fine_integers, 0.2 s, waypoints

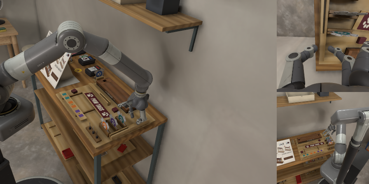R 506 -450 94, 3 7 -100, 42 91 7, 33, tips 0 -30 175, 30 123 158, 0 27 178, -30 123 158. Base. Camera -377 -841 937, 75 33 -57, 47 -88 10
50642,-45031,9407,6674,30543,1152,3286,0,-2964,17550,3034,12342,15821,0,2652,17796,-3034,12341,15822,0,0,0

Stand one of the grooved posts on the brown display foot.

50700,-44957,8091,6690,30541,1154,3291,0,-2953,17558,3034,12504,15665,0,2689,17806,-3034,12503,15666,2,0,0
